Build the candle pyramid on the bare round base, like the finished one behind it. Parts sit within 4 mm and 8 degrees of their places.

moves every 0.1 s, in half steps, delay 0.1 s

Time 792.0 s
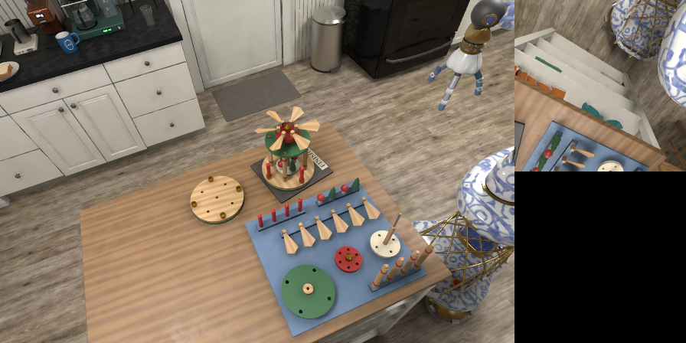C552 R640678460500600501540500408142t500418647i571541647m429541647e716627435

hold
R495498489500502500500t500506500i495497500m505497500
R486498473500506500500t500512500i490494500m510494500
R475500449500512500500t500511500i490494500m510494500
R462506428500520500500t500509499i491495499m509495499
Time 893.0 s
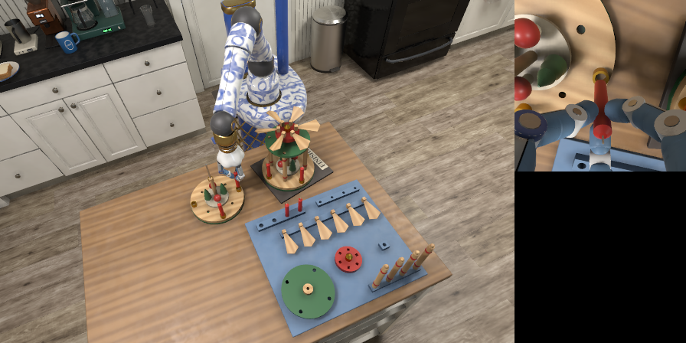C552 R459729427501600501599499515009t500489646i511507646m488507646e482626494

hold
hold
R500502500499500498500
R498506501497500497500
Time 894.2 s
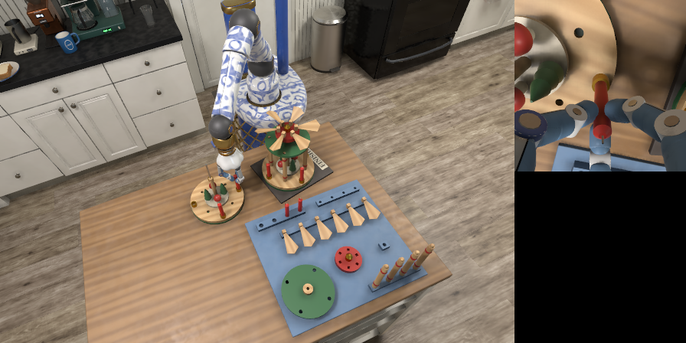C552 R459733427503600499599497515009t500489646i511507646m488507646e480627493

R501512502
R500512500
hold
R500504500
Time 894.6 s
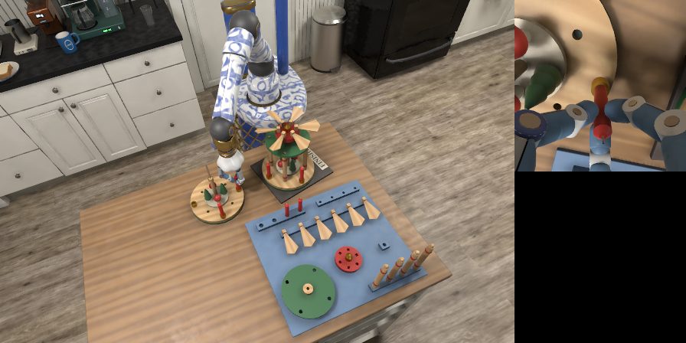C552 R459735427503600499599497515009t500490646i511507646m488507646e480628492

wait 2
Rt500504498i495497497m505497497
R500500500t500499500i499500500m501500500
Ri501500500m499500500
R500498500t500498500i501501500m499501500
R500488500t500498500i502501500m498501500
R501474498t500497500i502501500m498501500
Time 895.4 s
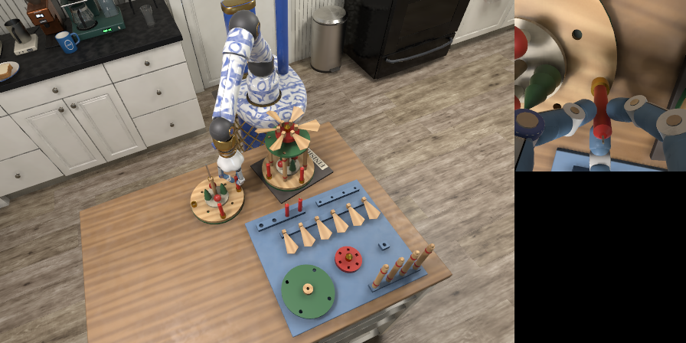C552 R459735427503600499599497515013t500487646i513508646m487508646e480628492

R506460484t500490500i507504500m492504500
R511456468t500488500i510506500m490506500
R522464438501500502500t500490500m493505500
R531478414i505503501m496503501
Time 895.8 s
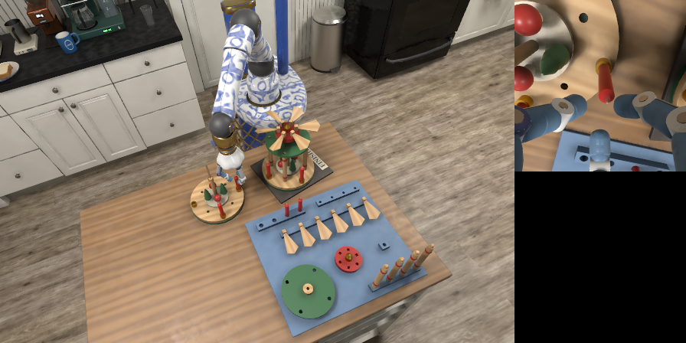C552 R461727422503600499599497515031t500477646i520512646m479512646e481627493

R543492402501500502500
R554500405501500502500t500499500
R571502421
R587502442501500502500
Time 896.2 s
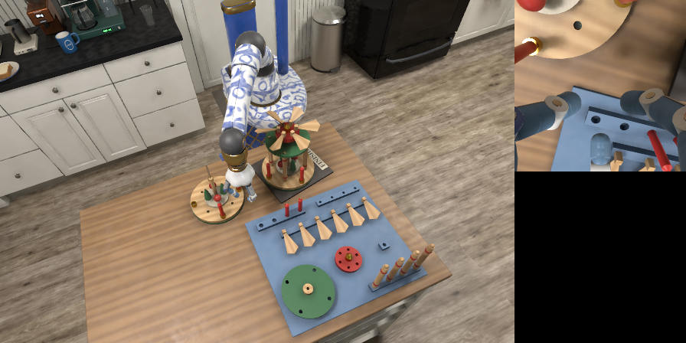C552 R470725402501600501599499515038t500474646i523514647m477514647e484638481

R601502467
R604504487e556514492
R599506498500500500500e554508499
R590510503
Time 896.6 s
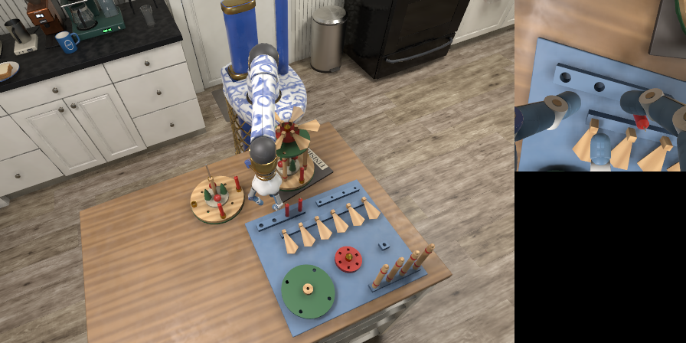C552 R492726396500600501599500515038t500473646i523514647m477514647e493646475

R563516503
R536520502500500500500
R515514502
hold
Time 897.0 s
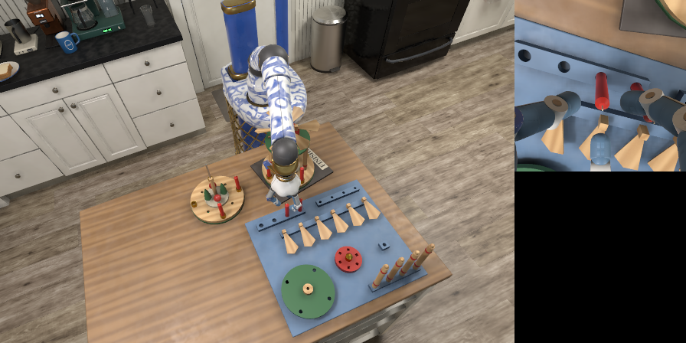C552 R504729396500600501599500515038t500473646i523514647m477514647e500647475

R500498500
hold
hold
hold
R498516501t500504501i495497500m505497500
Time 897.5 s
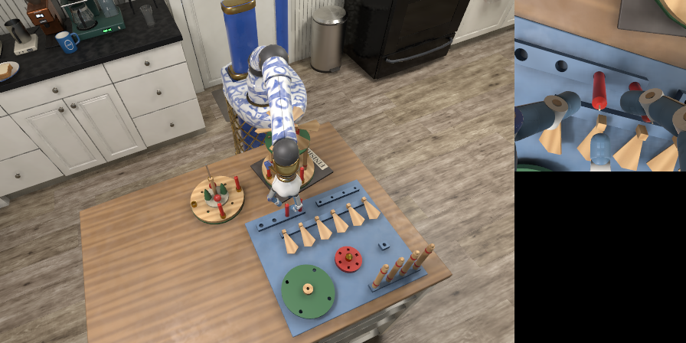C552 R504729396500600501599500515038t500473646i523514647m477514647e501647475

R498534501501498502500
R498540499t500504500i495497499
R500536500t500506500i495497500m505497500
R498522501t500506500i495497500m505497500
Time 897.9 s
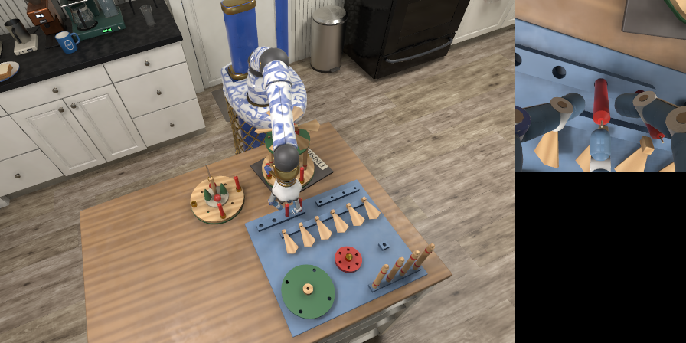C552 R503736396499600502599501516028t500478647i519511647m481511647e501649473

R500506500t500505500m505497500
Rt500506500i495497500m505497500
Rt500506500i495497500m505497500
Rt500506500i495497500m505497500
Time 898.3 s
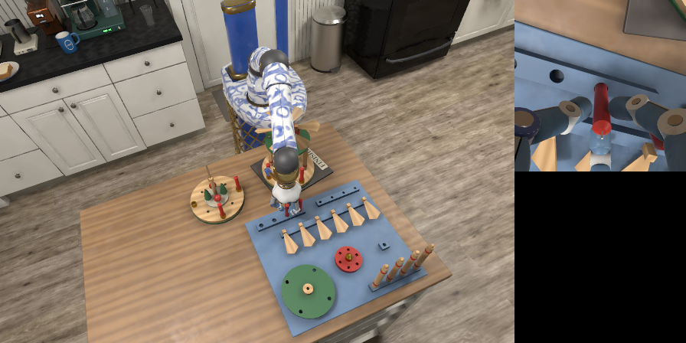C552 R503738396499600501599501516013t500486647i513508647m488507647e501650473

Rt500506499i495497499m505497499
Rt500503498i495497497m505497497
Rt500506496i491494494m509494494
Rt500510494i486492491m513492491
Ri487493492
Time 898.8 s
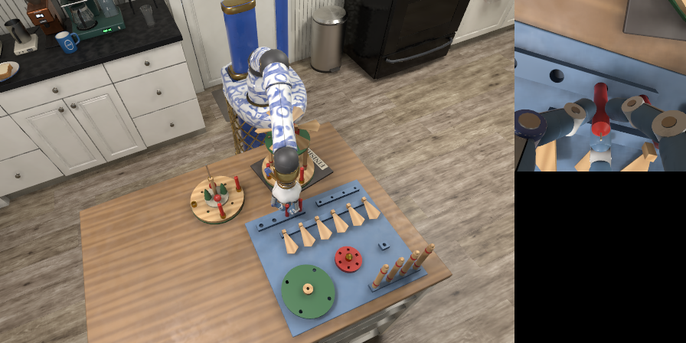C552 R503738396499600501599501516009t500487647i511506647m489506647e501650473

Rm512493493
hold
hold
R500492500
R500484500
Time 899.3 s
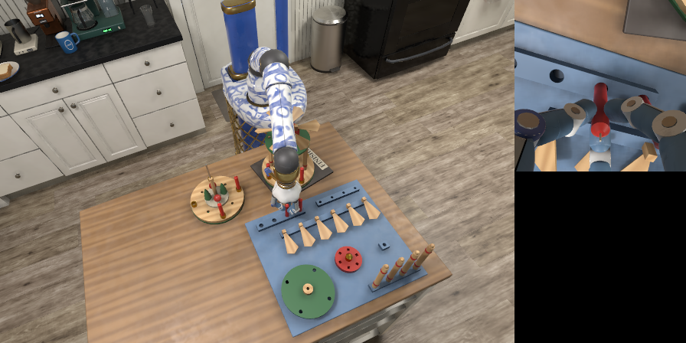C552 R503737396499600501599501516009t500488646i511506647m490506646e501650473

R500476500
R496470501
R481454506
R460438507500502500500
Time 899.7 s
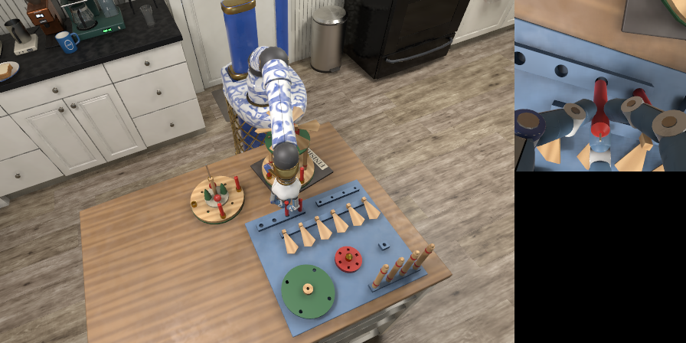C552 R502730396499600501599501516009t500488646i511506647m490506646e500647474

R431434514
R405440517500504500500
R389446520500504500500
R385450521500504500500
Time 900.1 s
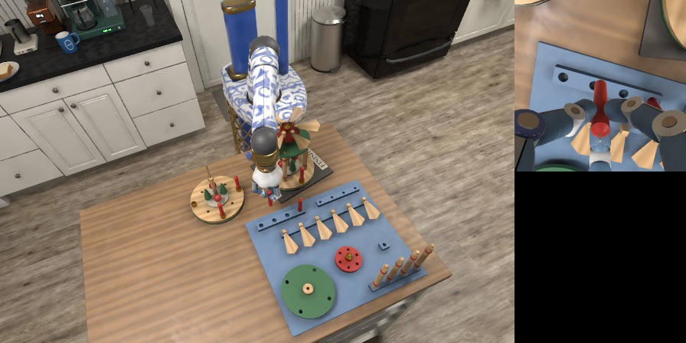C552 R487719399499600501599501514009t500488646i511506647m490506646e494641478

R385454521500504500500
R385454519500506500500
R385454521500506500500
R385454521500506500500
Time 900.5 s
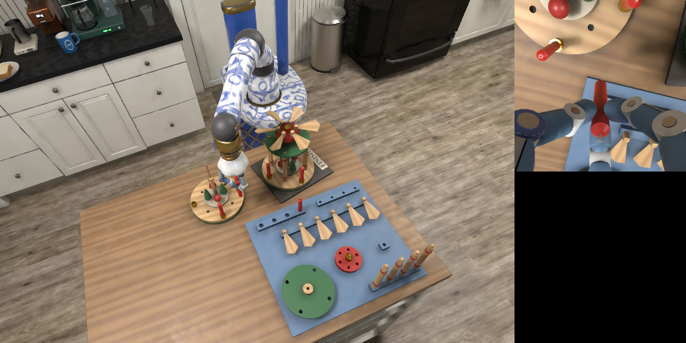C552 R462709404500600501600500510009t500488646i511506647m490506646e483637482

R385454521500506500500
R385460519
R385478519500504500500
R389504520500506500500
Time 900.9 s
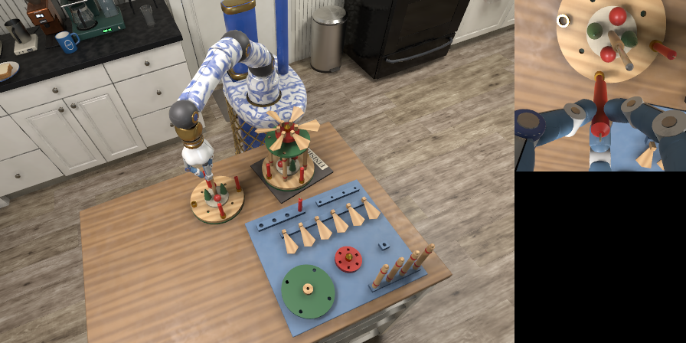C552 R437699409500600500600500506009t500488646i511506647m490506646e472638483

R411550517
R437590512501504502500
R464608504e492520488
R482608501498502501500
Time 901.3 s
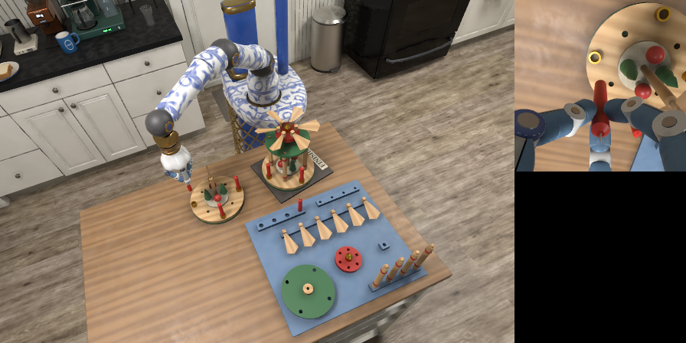C552 R420712412501600501600499503009t500488646i511506647m490506646e462643482

R494586502
R499556502
R502528499
hold
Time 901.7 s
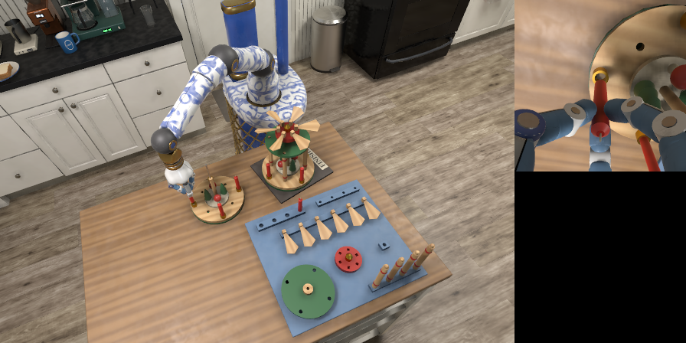C552 R418729413501600500600499503009t500488646i511506647m490506646e461647479

hold
hold
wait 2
R499500502501500502500
R499504504
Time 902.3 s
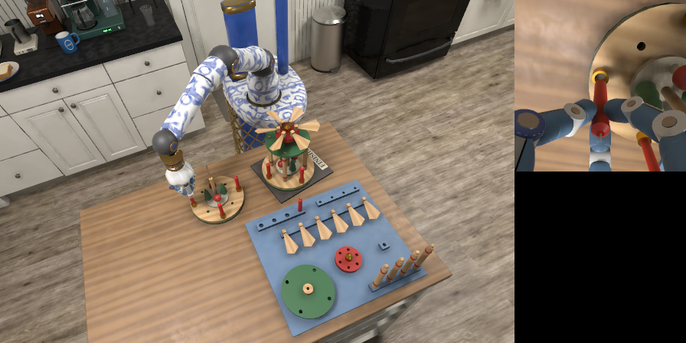C552 R418729412500600500600500503009t500488646i511506647m490506646e461647479

R500508506501500502500
R499510504
R498510501
R500512500
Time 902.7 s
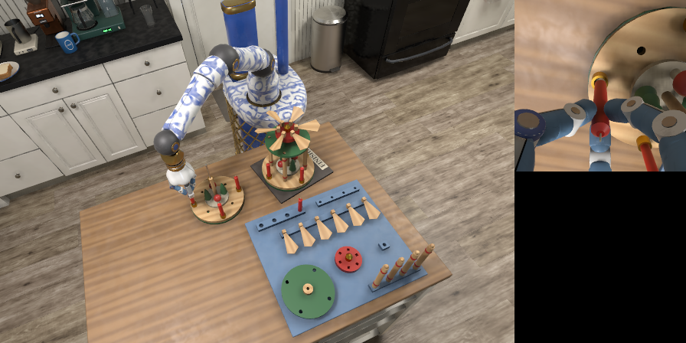C552 R418730413499600500600501503009t500488646i511506647m490506646e461646479

R500512500
R500510500
R500510500
R500510500
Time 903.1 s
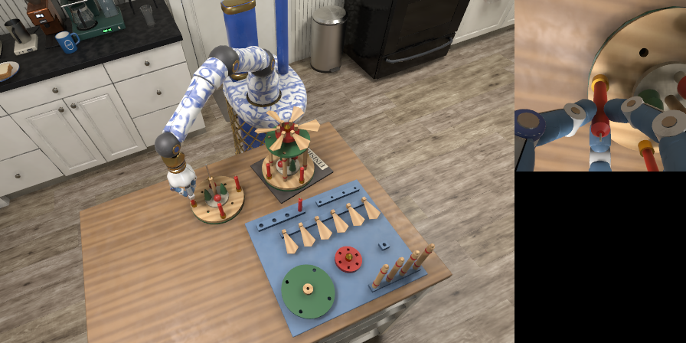C552 R418733413499600500600501503009t500488646i511506646m490506646e461647479

R500510500
R500510500
R500510500
hold
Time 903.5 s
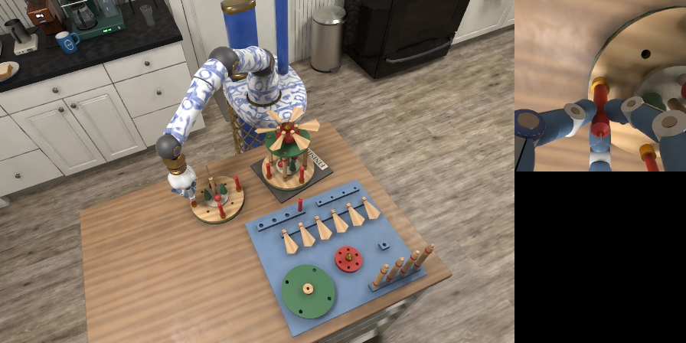C552 R418735413499600500600501503009t500488646i511506646m490506646e461648478

hold
R500502500t500507496i491494495m509495495
R500500500t500502499i497498499m503498499
Rt500499500i501500500m499500500
R500498500t500499500i501501500m499501500
R501488502t500498500i501501500m499501500
R500472500498502501500t500498500i502501500m498501500
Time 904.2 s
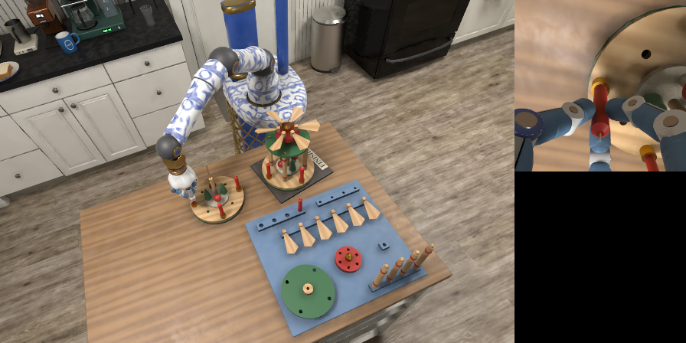C552 R418735413499600500600501503012t500486647i512507647m488507647e461648478

R502448499498508501500t500495500i505503500m495503500
R504424499500514500500t500490500i509505500m491505500
R511402495502522499500t500489500i509505500m490506500
R521388488502530499500i507504500m493504500
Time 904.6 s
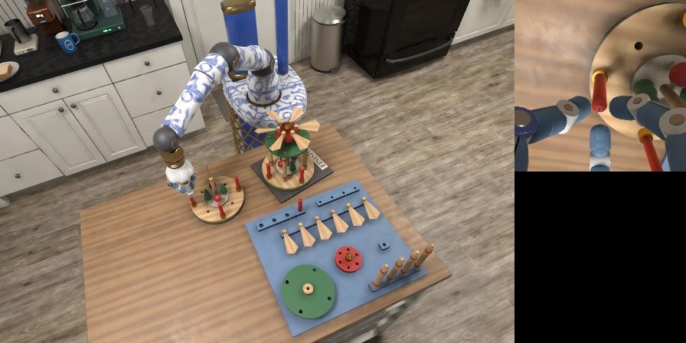C552 R419725413499600499600501497022t500481647i516509647m484509647e462645480

R543394477500534500500
R563410465500536500500
R581446456501538498500
R594484450501538498500
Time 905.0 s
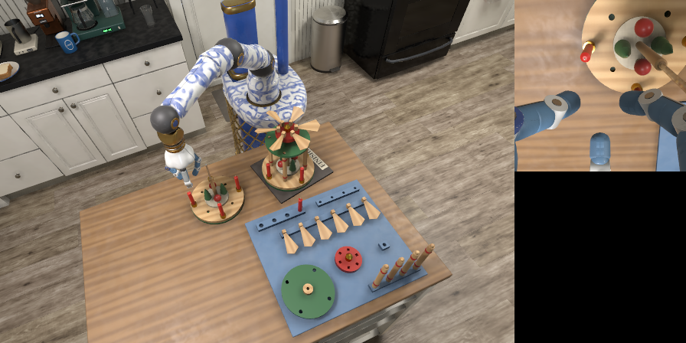C552 R427703408498600500596502473038t500473647i523513647m477513647e466643480

R601506452502538499500
R600512459500538500500
R600516465499538498500
R602516471499538498500
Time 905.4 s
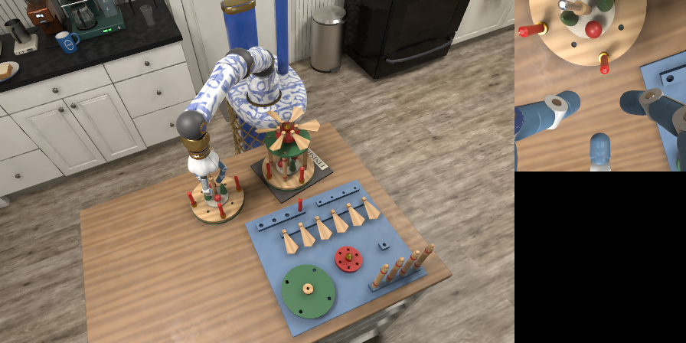C552 R447702398498600501585502447038t500473647i523513647m477513647e475648474

R604516478499538498500
R607516488500538500500
R610516498500540500500
R614516505500538500500e568488512
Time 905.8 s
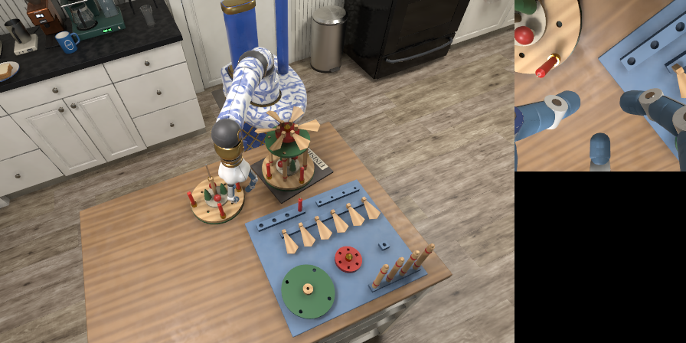C552 R470705393499600501566502425038t500473647i523513647m477513647e486649472

R617516514499538498500e572482519
R619518522499536498500e567476524
R617528529502534499500e564480527
R608542529502528499500
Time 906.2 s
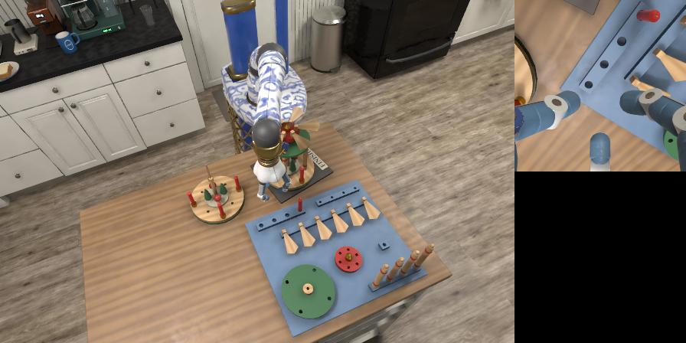C552 R495709395499600501543501410038t500473647i523513647m477513647e501645476

R586564525500518500500
R561580518499510498500
R534572509
R514554504
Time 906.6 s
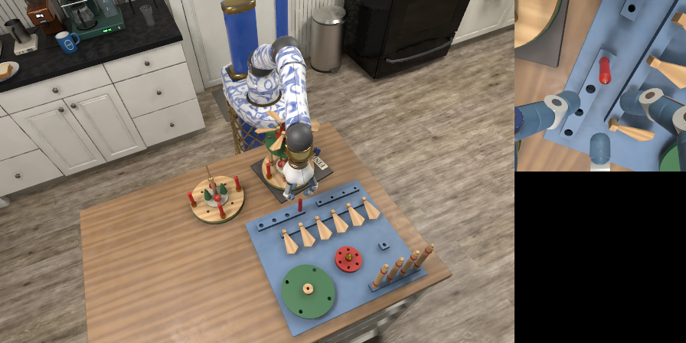C552 R515724400499600501528501404038t500473647i523513647m477513647e512645479

R501526502500500500500
R498508501
hold
hold
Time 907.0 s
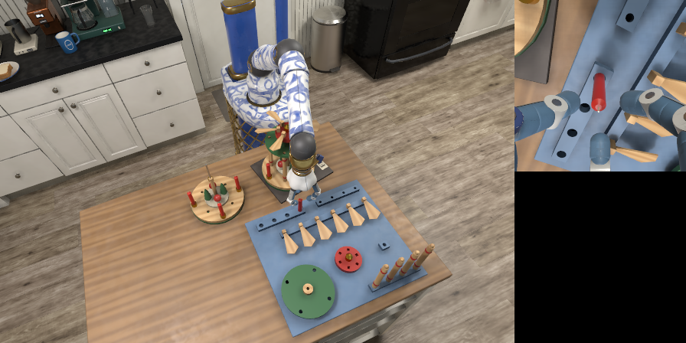C552 R515729400499600501528501404038t500473647i523513647m477513647e513646479

R498516501t500503500i497498500m503498500
R496532501t500505500i495497500m505497500
R496540501498500499500t500505500
R498536501t500505500i495497500m505497500
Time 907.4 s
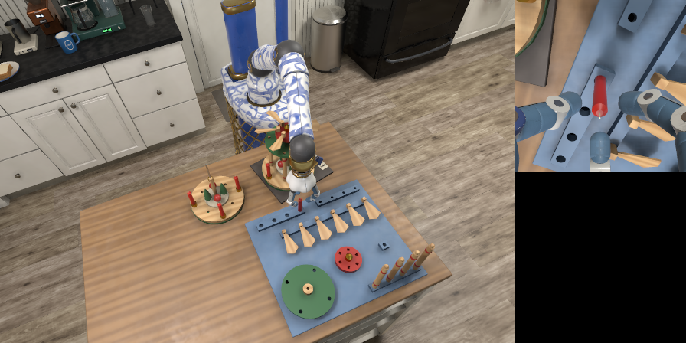C552 R515733401499600501528501404033t500475647i521512647m479512647e513647478

R498520501t500505500i495497500m505497500
R500506500t500505500i495497500m505497500
Rt500505500i495497500m505497500
Rt500505500i495497500m505497500
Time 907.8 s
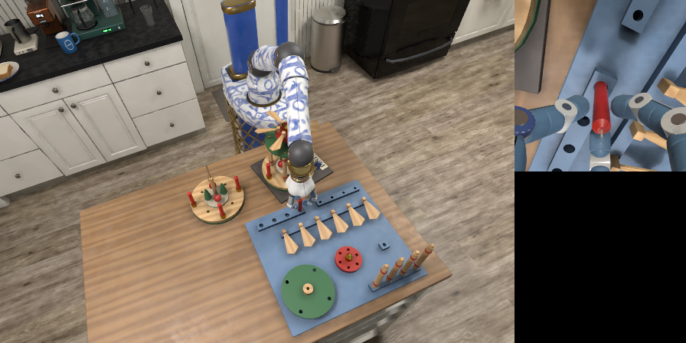C552 R515738401500600500528500404019t500482647i515509647m485508647e513648478

Rt500505500i495497500m505497500
Rt500505500i495497499m505497499
Rt500502499i497498498m503498498
Rt500505497i492496495m508496495
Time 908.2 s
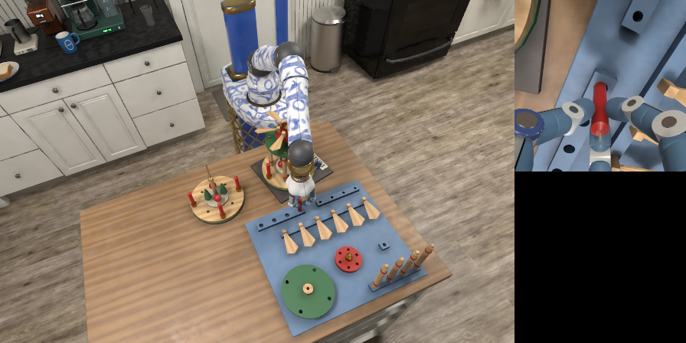C552 R515738401500600500528500404011t500486647i512507648m489506648e513648478

Rt500508495i488493493m512493493
Rt500510495i487493492m513493492
hold
hold
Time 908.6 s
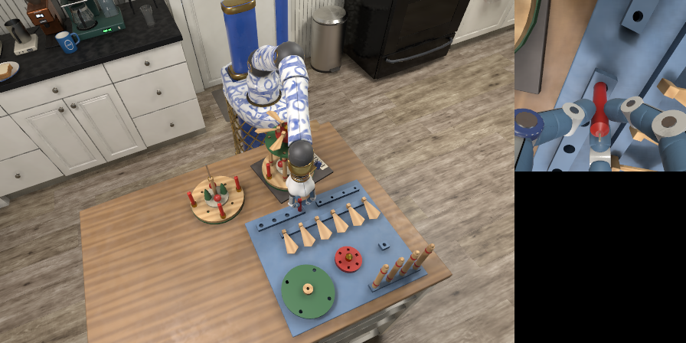C552 R515738401500600500528500404009t500487646i511506646m490506646e513648478

R500492500m512493493
R500484500
R500476500
R500468500500502500500
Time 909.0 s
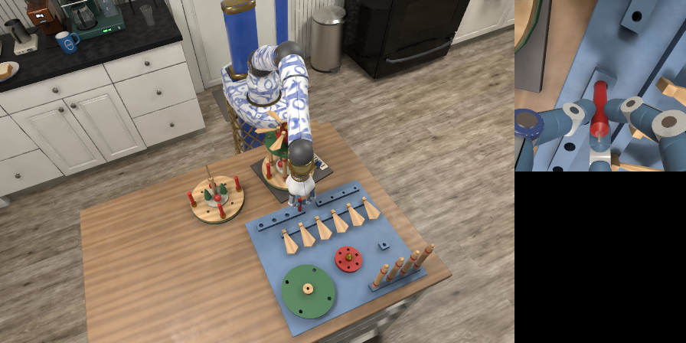C552 R515736401500600500528500404009t500487646i511506646m490506646e513647478

R500450500500506500500
R498430501500510500500
R495410504500514500500
R491396505502518499500
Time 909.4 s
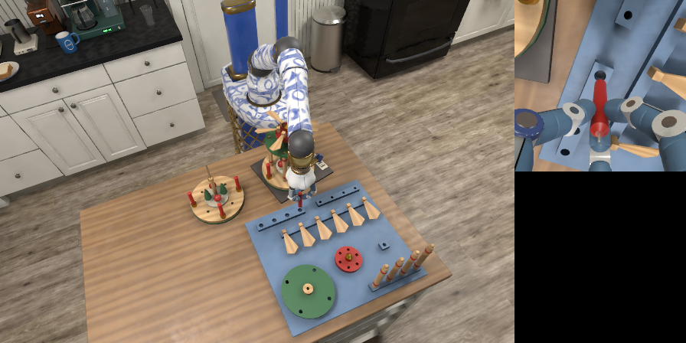C552 R515726401500600500524500403009t500487646i511506646m490506646e512644480

R483388507502522499500
R476388511501526502500
R461394517501528502500
R445408526502528499500e481472522
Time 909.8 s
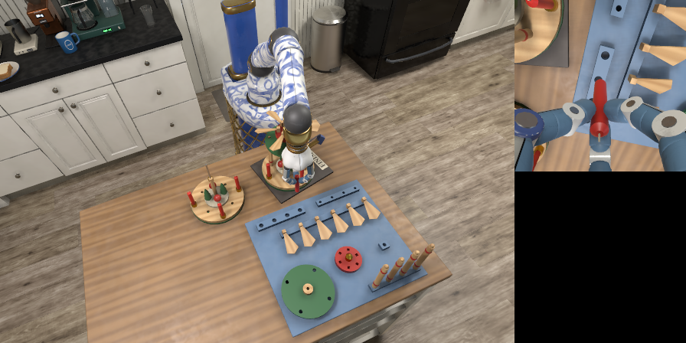C552 R511703402500600500508500400009t500487646i511506646m490506646e509638484

R423444535502530499500
R406478544500532500500
R397502546500532500500
R395514547501532502500
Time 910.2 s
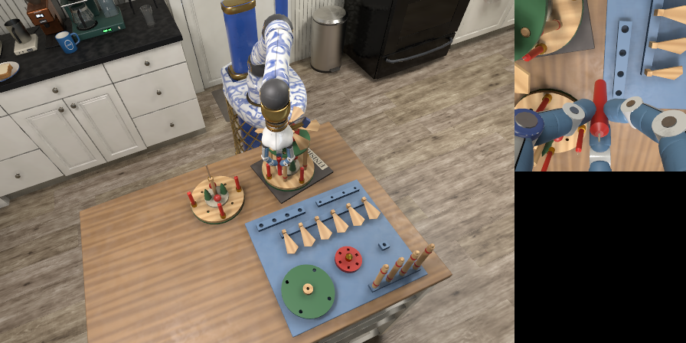C552 R496690410500600500486500401009t500487646i510506646m490506646e504630491

R397520546502532501500
R395520549502532501500
R395520549500532500500
R395520549500532500500
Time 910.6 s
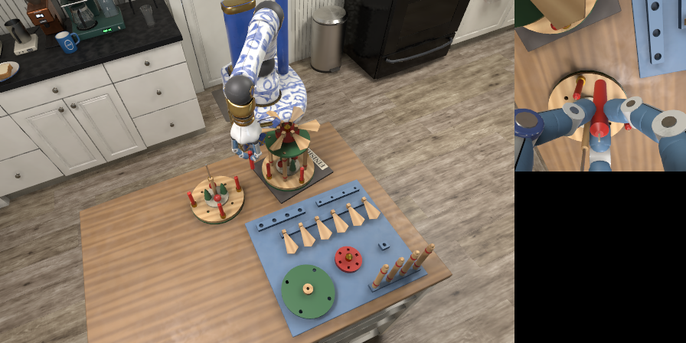C552 R474693420500600501463500407009t500487646i510506646m490506646e498624498

R397520548501530502500
R397520546501528502500
R401530545501528502500
R406546542501528502500
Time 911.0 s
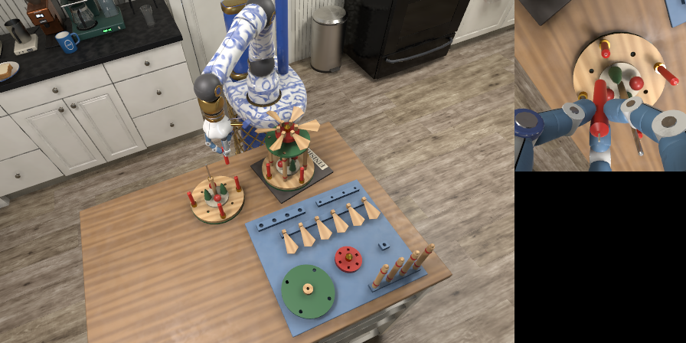C552 R452698431500600500443500418009t500487646i510506646m490506646e491621501

R423570535501526502500
R441588527500524500500
R463596517500520500500e492526465
R478592510501516502500
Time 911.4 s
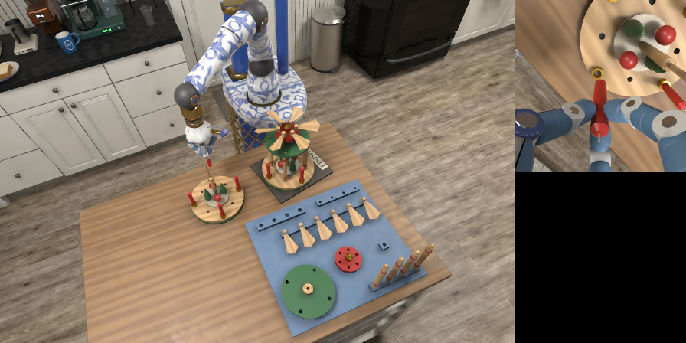C552 R435712439500600500428500431009t500487646i510506646m490506646e486624497

R491574505499512502500
R496548501
R499524502
R500508500500500500500
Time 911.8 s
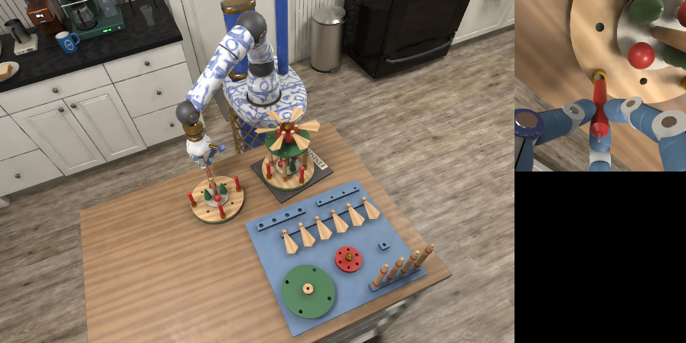C552 R432728441500600500422500437009t500487646i510506646m490506646e485629491

hold
hold
R502498499
R502502499502500501500
R502506501
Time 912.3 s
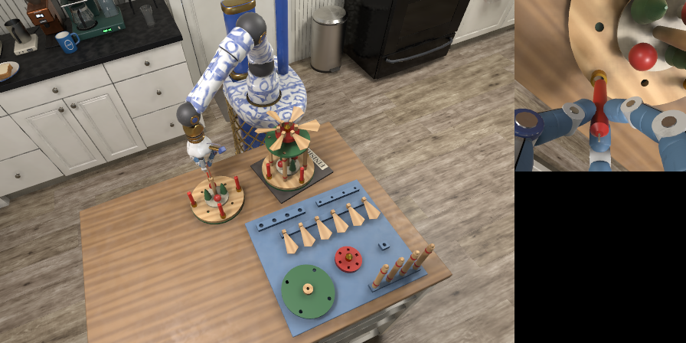C552 R432729441500600500422500437009t500487646i510506646m490506646e485629490

R502510501502500501500
R502510499
R500510500
R500510500
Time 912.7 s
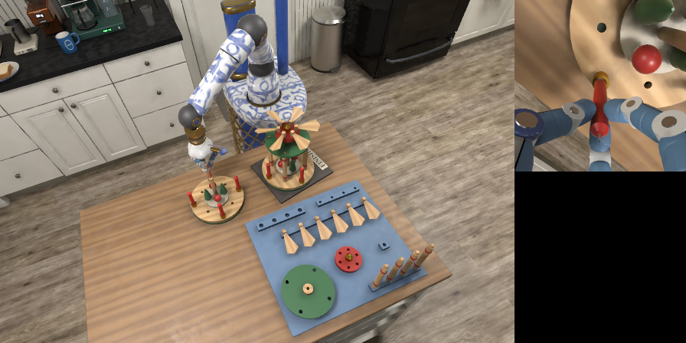C552 R432731441499600502422500437009t500487646i510506646m490506646e485630489

R500510500
R500508500
R500510500
R500510500
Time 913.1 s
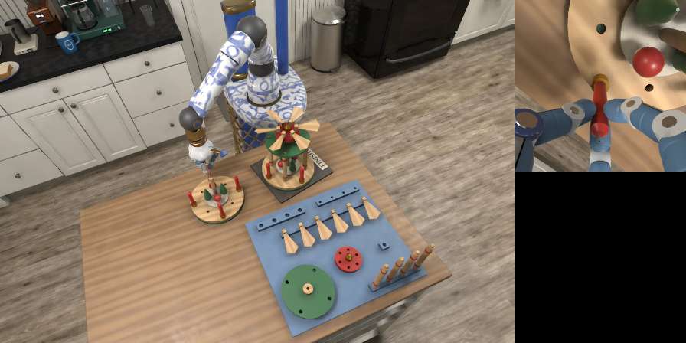C552 R432733441499600502422500437009t500487646i510506646m490506646e485631488

R500512500
R500512500t500510495i489493494m511493494
hold
hold
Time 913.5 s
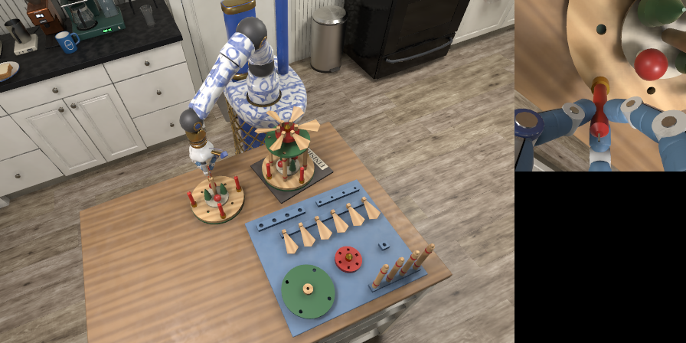C552 R432735441499600502422500437009t500487646i511506646m490506646e485631488

hold
Rt500505498i494497497m506496497
R500500500t500499500i499500500m501500500
R500498500i501500500m499500500
R500494500t500498500i501501500m499501500
R500476500i502501499m498501499
R501454502t500498499i502501499m498501499
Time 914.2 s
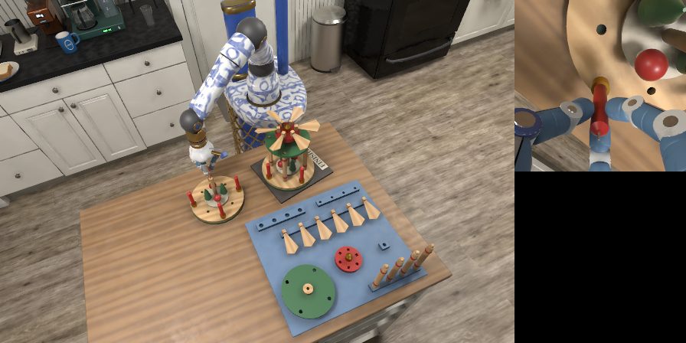C552 R432735441499600502422500437013t500485647i512507647m488507647e485631488

R505430509t500492500i508504500m492505500
R509420518t500489500i510506500m489506500
R515440529
R518470534
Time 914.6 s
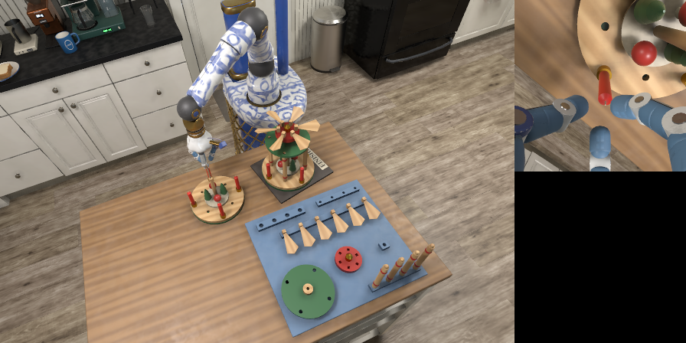C552 R433721443499600502422500437026t500478646i518510646m482510646e487626495

R513490523
hold
hold
hold
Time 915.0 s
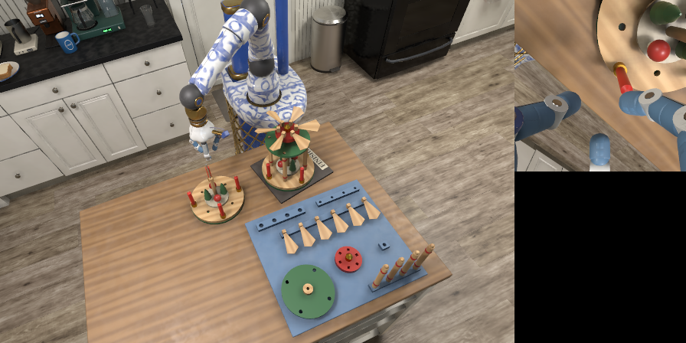C552 R436717447499600501422500437037t500474646i523513646m477513646e488622501

hold
B499502498
B498506494
B497511489
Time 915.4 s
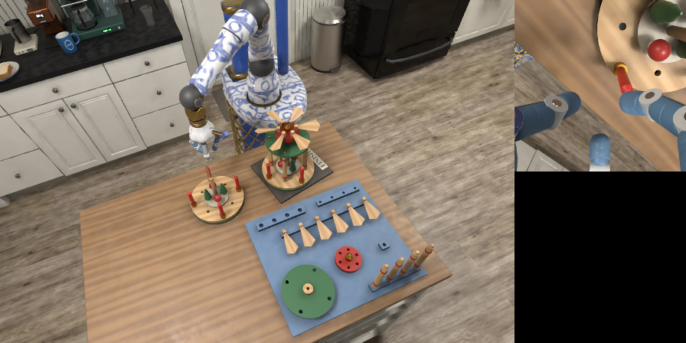C552 R436718448499600502422500438037t500474646i523513646m477513646e488622501

B495516484
B494521479
B493525475
B492529472
